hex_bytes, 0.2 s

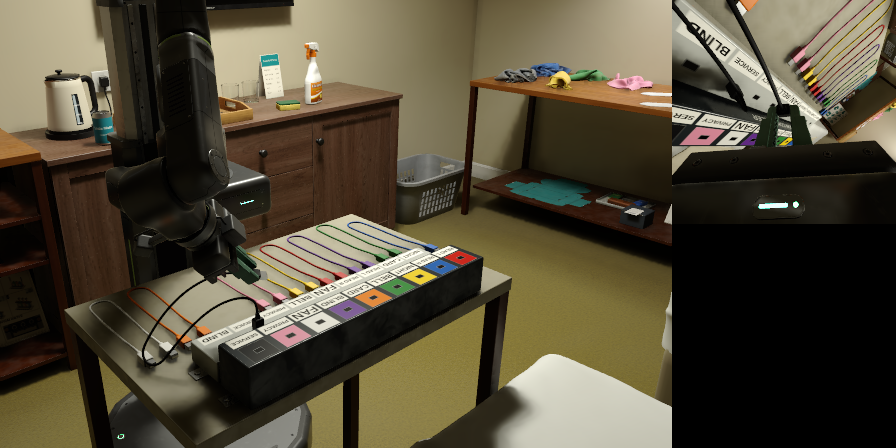R -138 440 885, 43 75 50, -21 -45 87, 15. Base. Camera 566, 0 38 93, 100 0 0

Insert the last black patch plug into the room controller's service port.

7B56F37807869EFA25FFF800800800
